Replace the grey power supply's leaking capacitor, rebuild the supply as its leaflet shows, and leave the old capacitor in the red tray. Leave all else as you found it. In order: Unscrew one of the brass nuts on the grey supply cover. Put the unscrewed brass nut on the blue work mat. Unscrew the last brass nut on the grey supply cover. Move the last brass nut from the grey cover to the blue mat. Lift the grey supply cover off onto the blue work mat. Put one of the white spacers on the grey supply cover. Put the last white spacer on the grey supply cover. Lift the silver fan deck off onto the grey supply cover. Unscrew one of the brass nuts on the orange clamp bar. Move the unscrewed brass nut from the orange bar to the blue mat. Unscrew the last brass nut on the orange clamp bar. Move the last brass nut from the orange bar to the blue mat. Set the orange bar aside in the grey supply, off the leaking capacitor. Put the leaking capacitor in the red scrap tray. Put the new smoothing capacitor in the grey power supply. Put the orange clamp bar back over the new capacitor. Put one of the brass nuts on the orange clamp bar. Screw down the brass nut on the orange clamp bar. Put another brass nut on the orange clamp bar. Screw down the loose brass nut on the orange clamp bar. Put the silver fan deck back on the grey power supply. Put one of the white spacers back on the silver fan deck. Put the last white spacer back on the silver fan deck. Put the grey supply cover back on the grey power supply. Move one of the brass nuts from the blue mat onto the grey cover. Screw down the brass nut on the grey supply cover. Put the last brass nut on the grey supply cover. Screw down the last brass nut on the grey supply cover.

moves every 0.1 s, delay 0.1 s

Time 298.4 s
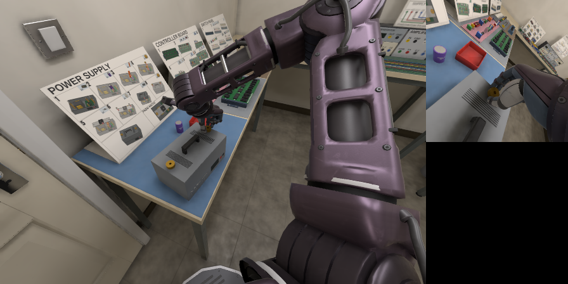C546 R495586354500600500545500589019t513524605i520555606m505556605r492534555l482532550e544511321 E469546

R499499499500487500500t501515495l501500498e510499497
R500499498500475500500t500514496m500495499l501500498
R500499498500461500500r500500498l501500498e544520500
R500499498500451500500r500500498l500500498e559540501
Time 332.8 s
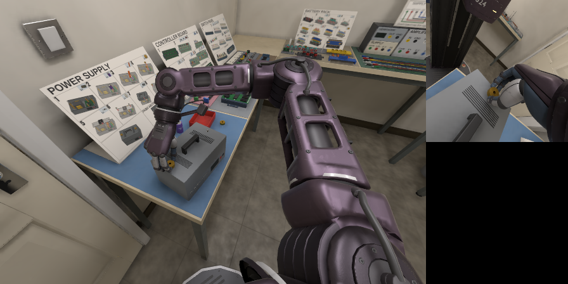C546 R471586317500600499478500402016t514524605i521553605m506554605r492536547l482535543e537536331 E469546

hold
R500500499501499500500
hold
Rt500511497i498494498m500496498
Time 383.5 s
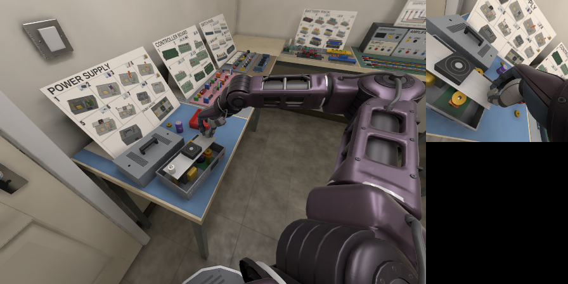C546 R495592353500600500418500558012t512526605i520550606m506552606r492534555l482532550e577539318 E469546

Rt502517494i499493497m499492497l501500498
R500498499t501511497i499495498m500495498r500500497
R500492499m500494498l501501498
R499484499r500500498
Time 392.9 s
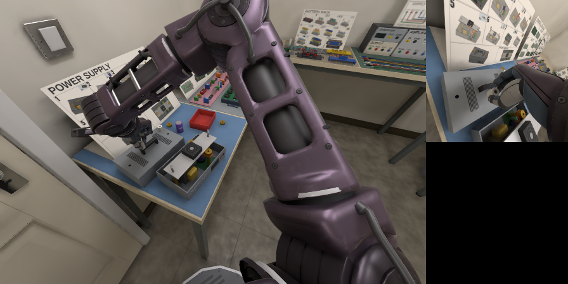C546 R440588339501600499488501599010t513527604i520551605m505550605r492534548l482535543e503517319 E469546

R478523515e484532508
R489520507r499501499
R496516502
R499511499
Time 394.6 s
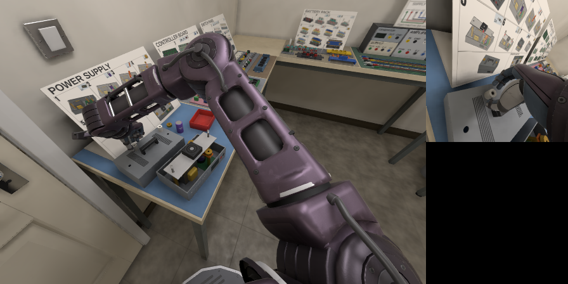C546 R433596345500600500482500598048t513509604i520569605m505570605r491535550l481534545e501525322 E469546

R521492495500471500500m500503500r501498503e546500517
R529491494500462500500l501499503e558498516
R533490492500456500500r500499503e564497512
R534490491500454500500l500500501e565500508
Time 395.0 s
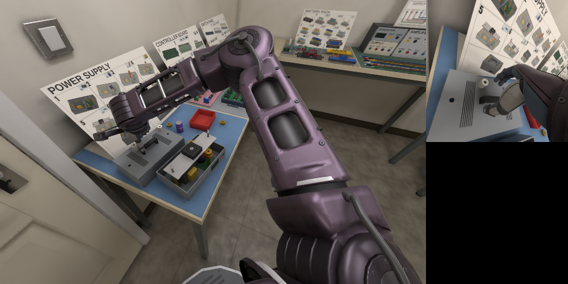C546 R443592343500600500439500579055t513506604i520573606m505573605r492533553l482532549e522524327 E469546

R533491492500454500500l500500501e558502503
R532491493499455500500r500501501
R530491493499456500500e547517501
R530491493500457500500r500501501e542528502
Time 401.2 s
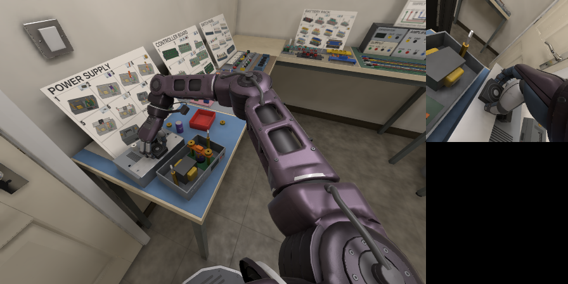C546 R453599341500600500447500415048t512509604i520569605m505569605r491535547l482535543e521544332 E469546

R501481498500504500500t500498500r500500501l500499501
R503484498500509500500t500499500m500499500l501498502
R508489498500520500500m500499500r500499505l501498505e529487500
R513495498500529500500t500501500r500499504l500499503e538487500
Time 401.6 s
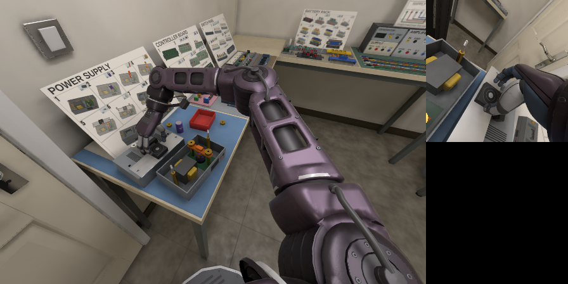C546 R454593340500600500440500420050t513508604i520570605m505570605r491535548l482533544e526540332 E469546

R517496498500537500500l500500502e546483497
R519497497500542500500r500500502l500500501e547480493
R519497497500543500500l501499502e542474489
R518497497500543501500r500500502e536475487
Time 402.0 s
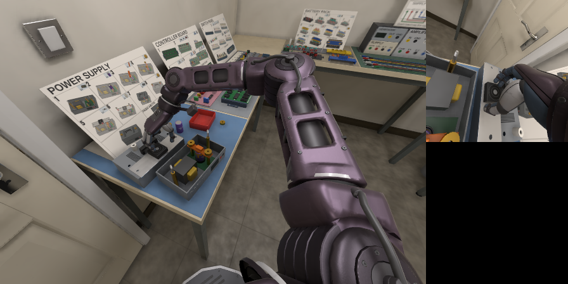C546 R461591340501600500408501460049t513508605i520570605m505570605r491534552l482533547e544532330 E469546

R518496497500543501500l501500501e531478487
R517497497500542500500r500500502l500500501e523477486
R517497497499540500500e517481488
R516497497499539500500l500500501e516496493
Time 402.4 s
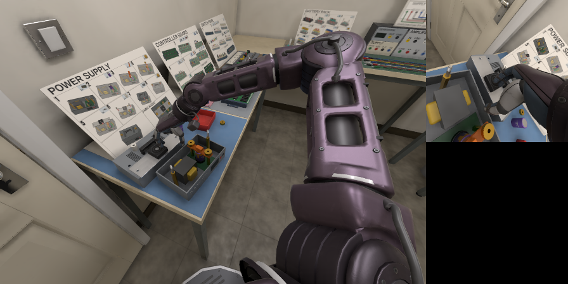C546 R467591340500600501400500510049t513508605i520570605m505570605r491534554l482532549e552525326 E469546

R516497497500540500500l500501501e518513499
R517497499500542500500e514519502
R518497500501544500500
R518497499501544500500
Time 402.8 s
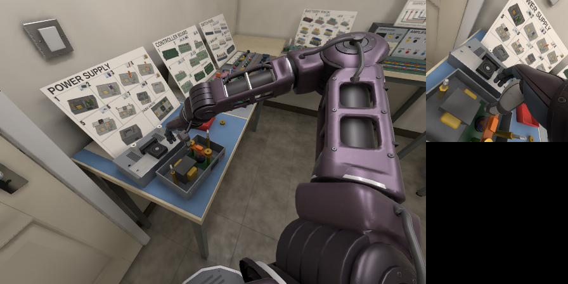C546 R475590339500600499425501566049t513508605i520570605m505570605r491534555l482533550e558528325 E469546

R517497498500544500500e487490501
R517497498500544500500e481483500
R518497498500544499500e474471496
R518498498500544499500e468461491
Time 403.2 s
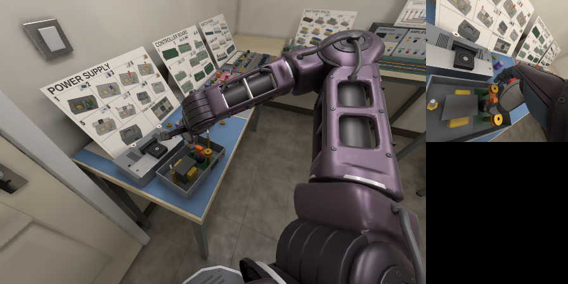C546 R483589339499600500475500597049t513508605i520570605m505570605r491534555l482533550e552522324 E469546

R519498498500544499500e462455486
R519500498500544499500e459457482
R518503498500542499500e462467484
R516507498500538499500e466480488
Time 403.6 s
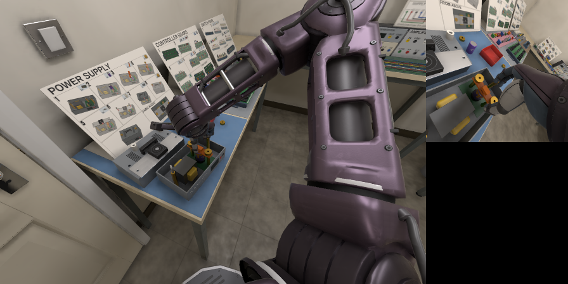C546 R490589338499600500526500597049t513508605i520570605m505570605r491534555l482533550e541509320 E469546

R513508499500530499500e476492495
R508508499500521500500e487500500
R505505499499512500500
hold
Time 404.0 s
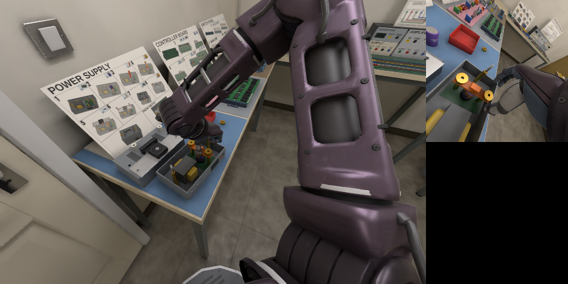C546 R495591338500600500564500577049t513508605i520570605m505570605r491534555l482533550e532504317 E469546

hold
hold
hold
R499506499t500505500i500495500m500495500
R500513499
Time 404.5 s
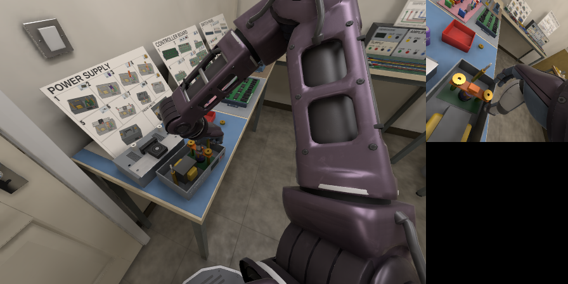C546 R496592338500600500567500574049t513508605i520570605m505569605r491534555l482533550e531505318 E469546

R500515499t500505500i500495500m500495500
R499513499t500502500i500499500m500499500e497510507
R499508499t500509499i499496500m500496499r500500499l501500499e499508506
Rt500503500i500498500m500498500r500499500l501500500
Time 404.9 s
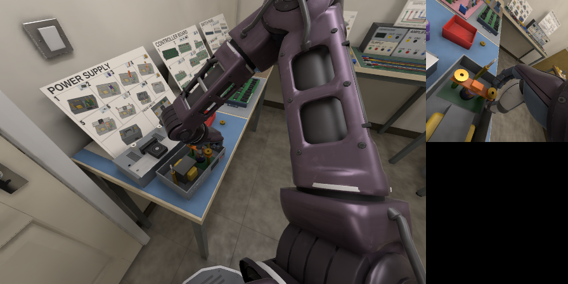C546 R496598338500600499567500574039t513513605i520565605m505564605r491534555l482533550e529509320 E469546

Rt501511498i499493499m500494498r500500499l501500498
Rt500497500i500501500m500501500r500500501l500500501
Ri500501500r500500501
Rt499501501i501497501m500497501l500500501
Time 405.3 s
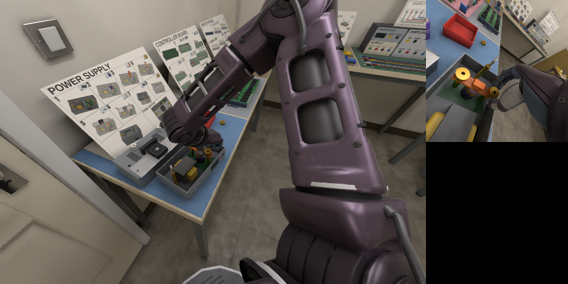C546 R496598338500600499567500574027t513521604i519561605m505560604r491534554l482533549e529509321 E469546

Rt500503500i500496500m500496500
R500499499501499500500t500504500i500495500m500496500
Rt500504500i500494500m500495500
R500499499500498500500
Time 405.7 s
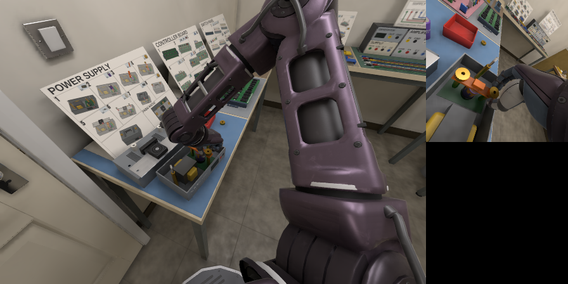C546 R496598338500600500567500575026t513520604i520559605m505558605r491534556l482533550e529509321 E469546

Rt500503500i500495500m500496500
Rt500504500i500499500m500495500
R499500498500499500500t500504499i499497499m500498499
R499500498500498500500t501513496i499492497m500495497r500500498l500500498
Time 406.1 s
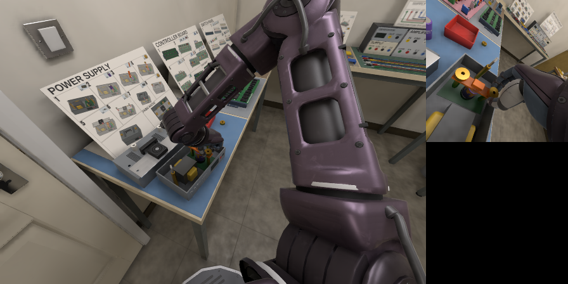C546 R496598338500600500565500576019t513523605i520555606m505554606r491534556l482533550e530509321 E469546

Rt502520493i498488496m499492496
R499500499500496500500t501515495i499490497m499493497r500500497l501500498
R499499499500491500500t501515495m500492497l501501498
R499499499500484500500i499490497r500500498e514503501
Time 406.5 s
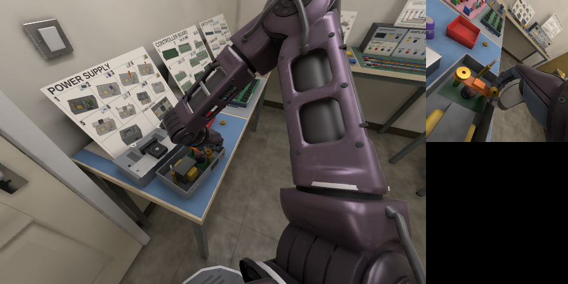C546 R496598338500600500563500578017t513525604i520554605m505554604r491534553l482533549e530509321 E469546

R500499499501477500500t501515495i498489497r500500498l500500498
R499499499501469500500t501516495r500500498l500500498e531509503
R499499499500463500500t501518494m499491497r500500498e542514504
R499500499500455500500r500500498l500500498e556522502
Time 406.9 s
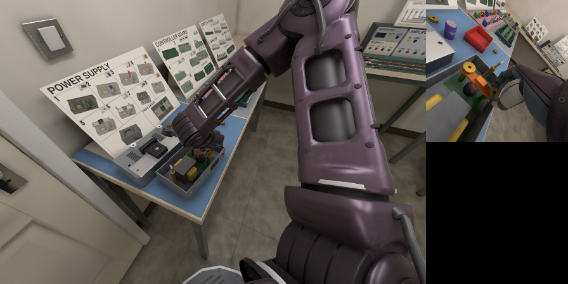C546 R496598338500600500531500595017t513525604i520554605m506554605r492534551l482533546e542512322 E469546

R499500498500447500500t502521493i498488496m499490496r500501498e569533498
R499499498500443500500r500501498l500501498e576545492
R499500498500443501500t503521492i498487496e573552486
R500500499500446500500m500489496r500501498e556546483
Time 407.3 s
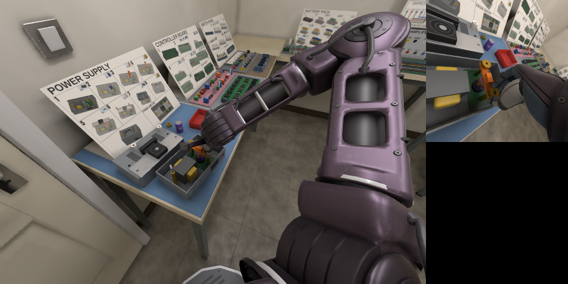C546 R495598338501600499461501592016t512525604i520553605m504554605r492535548l482534544e569527319 E469546

R500500498500449500500
R499500499500453500500e522520489
R499500499500454500500e515519494
R499500499500455500500e506520500
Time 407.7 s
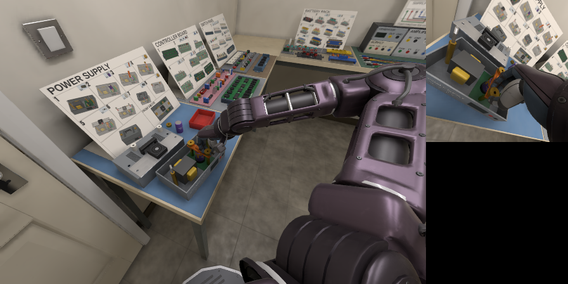C546 R495598338501600500416501554016t513525604i520554606m504553605r492535547l482534543e579535315 E469546

R499501498500454500500e498519505
R499501498500450500500e489516511
R499501498500445499500
R499501498499441499500t500521492m501492496r500501500l500501499
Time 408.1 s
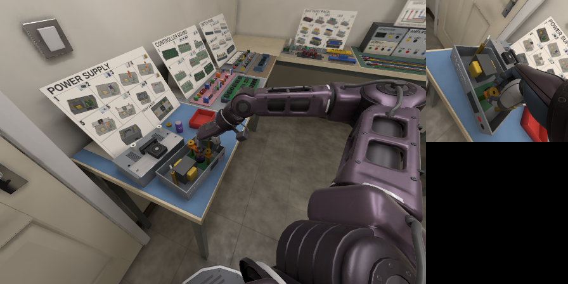C546 R495598338500600501401500486016t514525604i520554606m504552605r492535547l482534543e576543319 E469546

R499500498500439499500
R499500498500445500500
R499500498500452500500e462492517
R499500498500458500500e461478513
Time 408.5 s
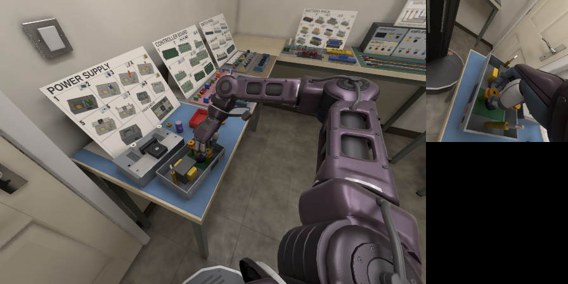C546 R495598338500600500433500426016t512525604i520553606m505553605r492536547l481535542e565544325 E469546

R499500498500471500500e470474507
R500500498501487499500
hold
hold
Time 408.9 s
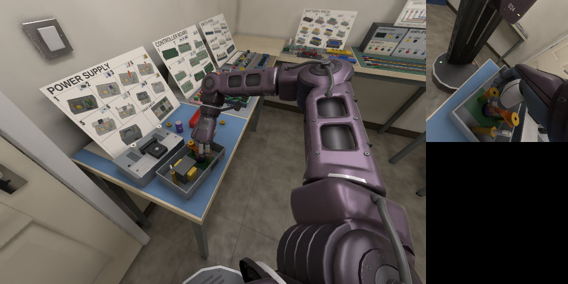C546 R495598338500600500468499405016t512524604i520553606m505553605r492536547l481535542e554537328 E469546

R500500499500502500500t502519493i499490496m499492497
R500499499500508500500t501508498i499496499m500497499
R500495499501528500500t500499500i500501500m500501500
R500492499501549499500t500497500i499503500m501503500
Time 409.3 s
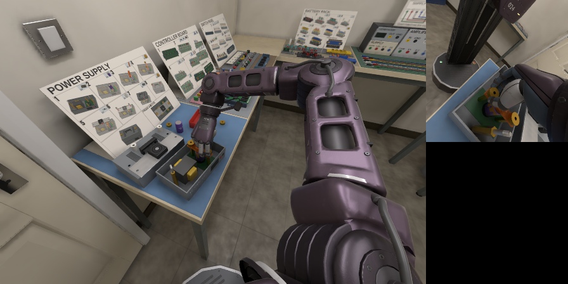C546 R496598338500600500460500408017t511524604i520553606m505553605r492536547l481535542e558537327 E469546

R500493499500561500500t501496500i500504500m500504500e550509478
R500496499500563500500e548512476
R499498499500558501500t501498500i500503500m500501500r500499501l500499501e539507477
R498498499500554501500m500501500r500500503l501498502
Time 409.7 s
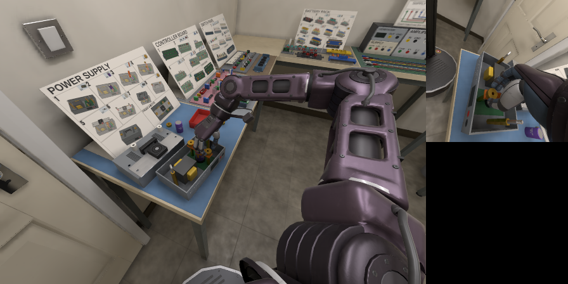C546 R496596338501600500407501464025t512520604i520557606m505557605r492536547l481535542e575540319 E469546

R498499498500550501500t500501500r500499504l500499503
R499499498500549500500r500497504l501499505e514509490
R499500498500548500500r500498505e508515496
R500500500500550500500l500500503
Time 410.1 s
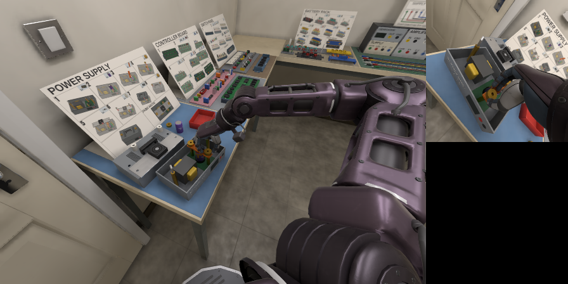C546 R495596338501600500403501523025t512520604i520558606m505558605r492535551l482534546e581540315 E469546

R499499501500554500500r500501503l500500501
R498499501500557500500r500500502l500500501
R497500500500561500500l500499502e458480525
R497501499500562500500l500500501e439452523
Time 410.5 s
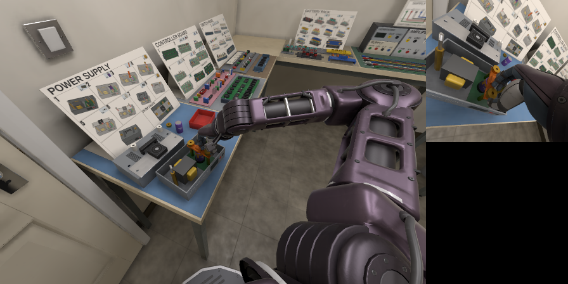C546 R495596338501600499442501581025t512521604i520558606m505558605r492534555l482534548e576542319 E469546

R498501500501561499500l500500501e423429514
R501501501501562498500e416427502
R502503501501563498500e414440491
R502504501501557499500e429463489
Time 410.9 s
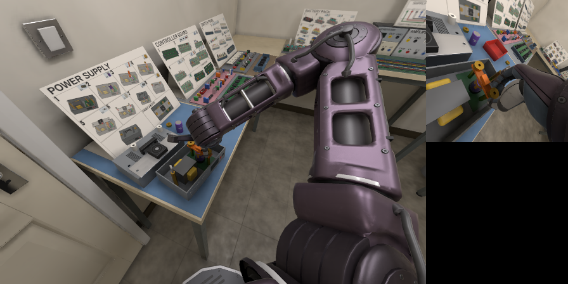C546 R495597338499600499530501595026t512521604i520558606m505559605r492533556l482533550e541515323 E469546

R501502501501537499500e457481492
hold
hold
hold
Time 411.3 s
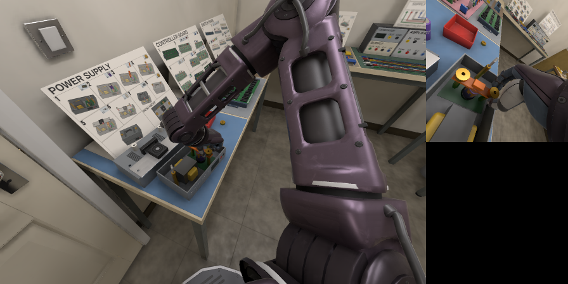C546 R496598338500600500567500574025t512521604i520558606m505558605r492533556l482533550e531510321 E469546

Rt500501500i500496499m500498500
R499499499500499500500t500504500i500494499m500495500
R499499499500498500500i500494500
Ri500501500m500495500
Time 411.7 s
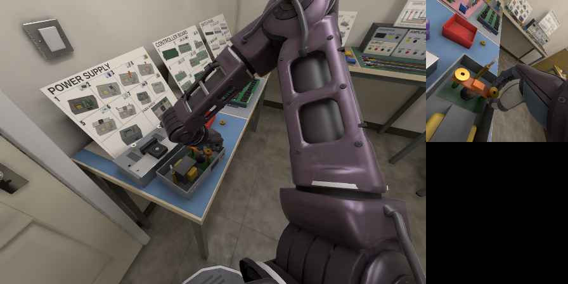C546 R496598338500600500567500575021t512522604i520555605m505556605r492533556l482533550e531510321 E469546

Rt500501500i499500500m500499500
R499500498500497500500t501507499i499497499m500497499r500501499l501500499
R499500498500486500500t501512497i499494499m500495498r500500497l501500498
R500500499500474500500t501509498i500495499m500495498
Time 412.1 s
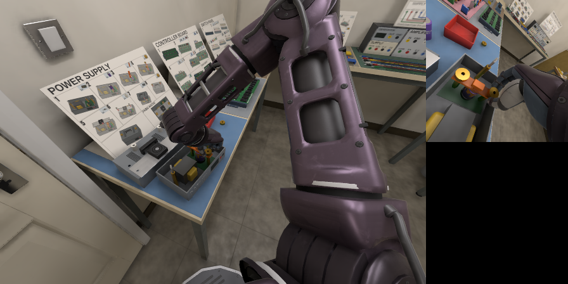C546 R496598338500600500565500576020t512523604i520556605m506555606r492534555l482533550e531510321 E469546

R500499499500459500500t501509498i500494499m499494498l500500498e537507501
R500500499500448500500r500500498l500500498e557518502
R499500499500442501500t500510497i499494498r500500498e571530500
R499500499500440501500t499511497i499493498m500494498r500500498l500500498e579543495
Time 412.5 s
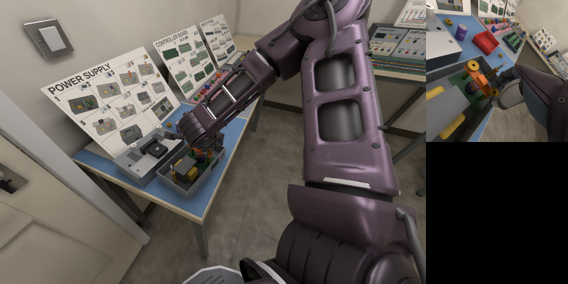C546 R496598338500600499510501599017t514524604i520554606m505554605r492533552l482533547e552515322 E469546

R499499498501441501500t499513496m501493497r500500498e576550488
R499499499501443500500r500500498l500500498e565552484
R500500499501447500500r500500498
R500500499501451500500r500501498l500501498e529524486
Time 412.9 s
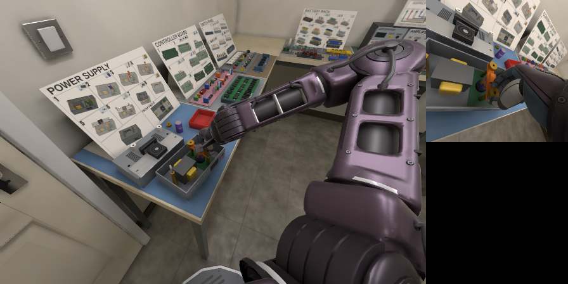C546 R495598338500600499437501578017t512525604i520554605m505554605r492533550l482533545e576533317 E469546

R499500499501454500500e517519492
R499500499500455500500e508519498
R499500499500455500500e501519503
R499500499500453500500i498493498m500494498r499501499l500501499e494519508
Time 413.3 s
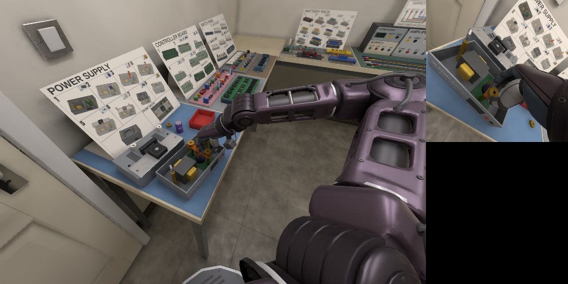C546 R495598338500600500404500526016t513525604i521554605m505553605r492534548l482534543e580540315 E469546

R499500499500447500500
R499500498500442500500
R499500498500441500500
R499500498500442500500
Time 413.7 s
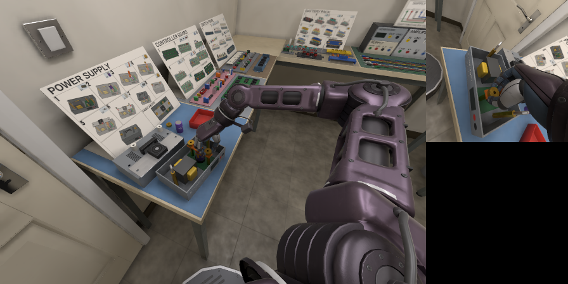C546 R496598338500600500410500456017t513525604i520554605m505554605r491535547l482535543e571544322 E469546

R499500498500449500500e462497519
R499500498500455500500e462486515
R499500498500464500500e464474510
R499499498501479500500
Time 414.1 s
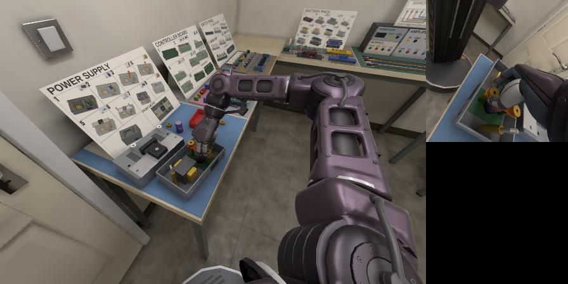C546 R495598338500600499457499410017t513524604i520553605m505553605r491535547l482535543e556539328 E469546

R500499499
hold
hold
R500500499500502499500t499512496i499495498m500495498r500501500
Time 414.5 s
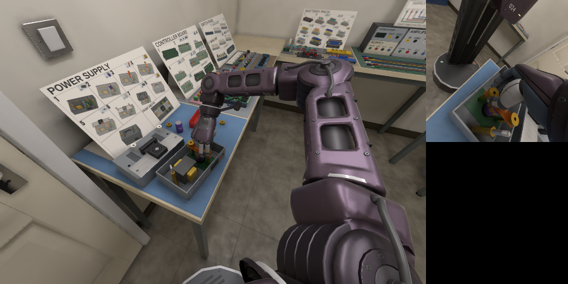C546 R495598338500600500467500405017t513524604i520553605m505553605r491535547l482535543e554537328 E469546

R500499499500508499500t499505499i500498499m500498499
R500495499500528500500t500499500i500501500m500501500r500499500e523497491
R500492498501548500500t500497500i500503500m500503500r500499500e541503484
R500493498501560500500t501497500e551511478
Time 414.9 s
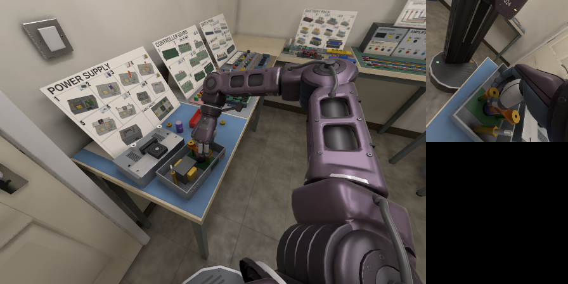C546 R496597338500600500446500416020t512522604i520555605m505555605r492535547l482535543e563537325 E469546

R500496499500563500500e549510475
R499498499500560501500t500499500i500502500m500502500r500500502l500499503e538505477
R499499498500553501500r500499505
R499499498500549501500r500500504l501498505
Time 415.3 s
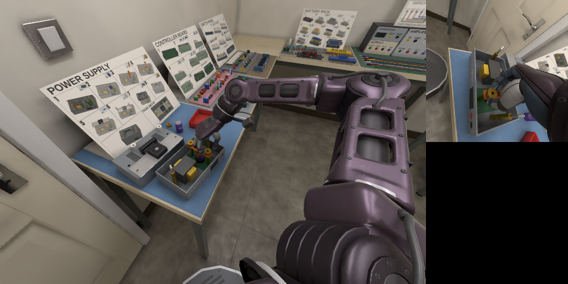C546 R496596338501600500403501474024t513520604i520557605m505557605r492535548l482535543e575539319 E469546

R499499499499548501500m500501500r500500503l500499503e514509490
R499499499500548500500r500500502l500500502e507513496
R499500500500551500500l500500501
R499500500500554500500r500500502l500500501
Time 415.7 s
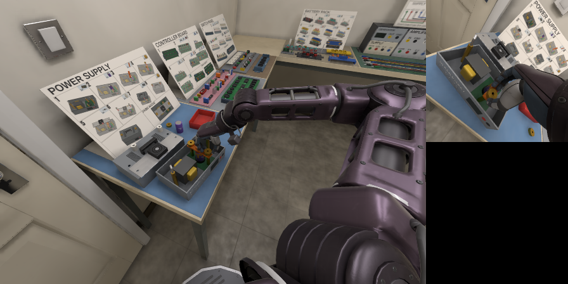C546 R496596338501600500411501546025t513520604i520558605m505558605r492534553l482534548e581543315 E469546

R498499500500557500500l500500501
R498500500500561500500r500500502l500500501e458482525
R496500500500562500500e439454524
R498501500501562500500l501500501e422430514
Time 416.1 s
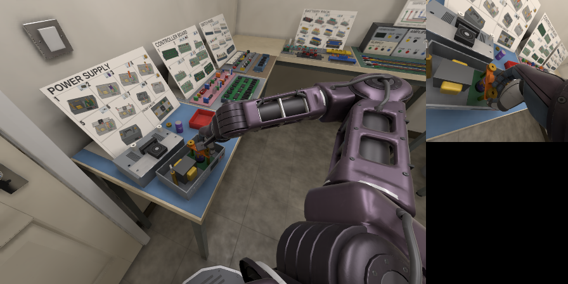C546 R495596338500600499459501591025t513520604i520558605m505558605r492534554l481534549e572539321 E469546

R501501501501562498500e415426501
R502503501501564498500e413440491
R501504500501557498500l500499501e428462489
R500503500501536499500e456481492
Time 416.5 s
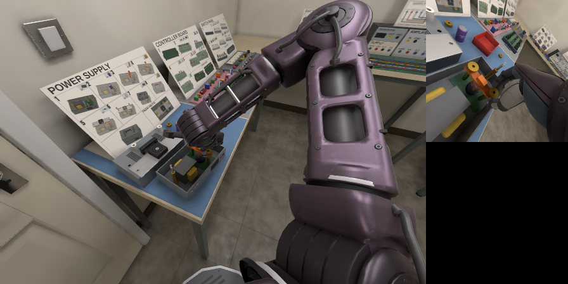C546 R496597338500600500550501587025t513520604i520558605m505559605r492534555l482533549e534511322 E469546

R500501500500514500500
R501499500500503500500
hold
R499499499t500502500i500498500m500498500
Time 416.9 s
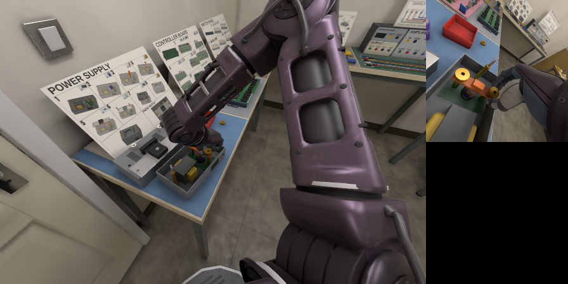C546 R496598338500600500567500574025t513520604i520558605m505559605r492534555l482532550e530510321 E469546

Rt500504500i500496500m500495500
R499500499500499500500t500504500i500496500
R500499499t500504500i500496500m500495500
R500499499500498500500t499500500i500499500m500499500
